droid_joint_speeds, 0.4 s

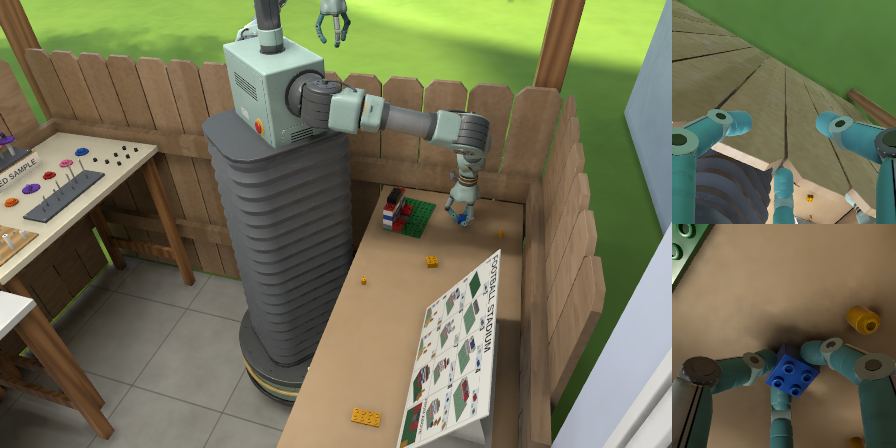R joints 79 42 -124 82 -109 56 -106, 487 -324 14, -1 0 -100, 71 -70 -1, 25, tips 0 -15 144, 23 11 146, -19 8 146. L joints 110 54 -75 117 -122 146 21, 381 270 477, -1 0 -100, 99 17 -1, 60, tips 0 38 146, 33 -19 147, -33 -19 147. Torso joints 484. Base. Camera -471 -1154 1014, 38 67 -64, 85 -53 -5

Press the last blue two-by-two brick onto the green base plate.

[0.14, 0.06, -0.02, 0.15, -0.02, 0.10, 0.02, 0.93, 0.000, 0.000, 0.000, 0.000, 0.000, 0.000, 0.000, 0.000, 0.000, 0.00, 0.00, 0.00, 0.00, 0.00, 0.00, 0.00, 0.58, 0.000, 0.000, 0.000, 0.000, 0.000, 0.000, 0.000, 0.000, 0.000, 0.000, 0.000, 0.000, 0.000]
